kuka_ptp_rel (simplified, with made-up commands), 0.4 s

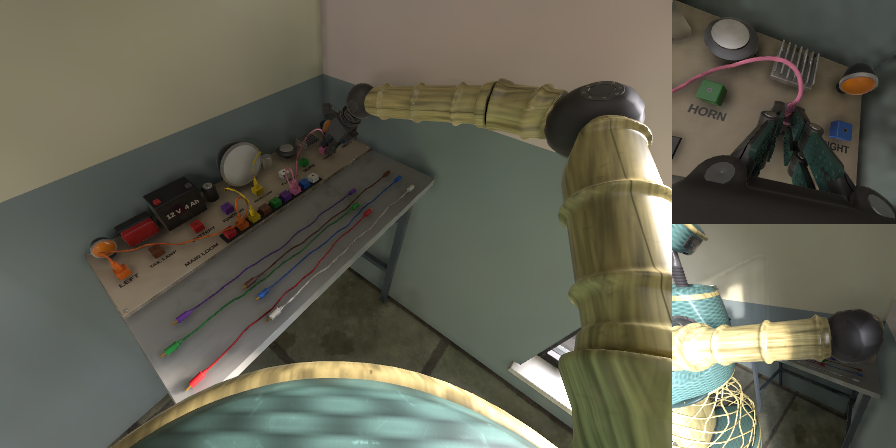R joints 102 22 68 77 -79 -41 2, 969 54 53, 39 42 -82, 77 -64 4, 11. Torso joints 569. Base. Camera 129 2 566, 68 2 -73, 3 -100 0

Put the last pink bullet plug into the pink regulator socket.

PTP_REL {A1 -0.47, A2 -0.65, A3 -0.52, A4 -0.92, A5 0.34, A6 -0.32, A7 -0.40}
GRIP(0.3)
